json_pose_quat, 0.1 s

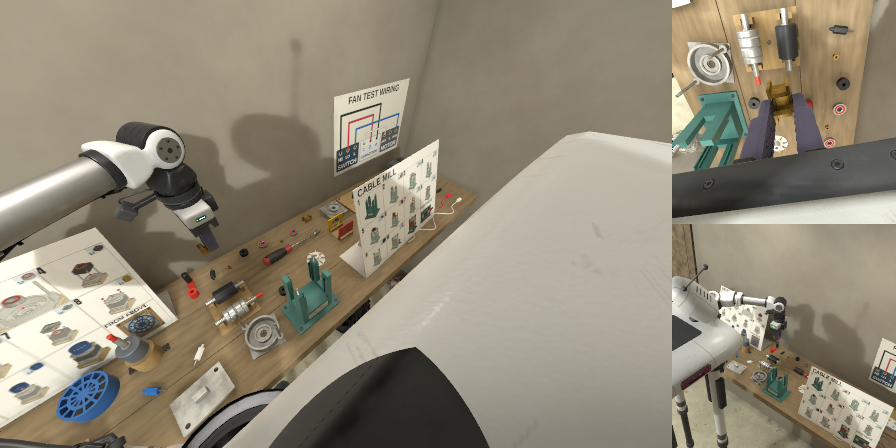R 670 -62 231, 1 0 -100, 99 11 1, 19. Base. Camera 232 -54 608, 54 -48 -69, -66 -75 0
{"arm": {"position": [0.670, -0.062, 0.231], "rotation": [0.003, 0.667, 0.745, 0.001], "gripper": 0.019}, "base": [0.000, 0.000, 0.000]}

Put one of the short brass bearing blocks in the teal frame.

{"arm": {"position": [0.643, -0.090, 0.238], "rotation": [0.003, 0.744, 0.668, 0.001], "gripper": 0.010}}
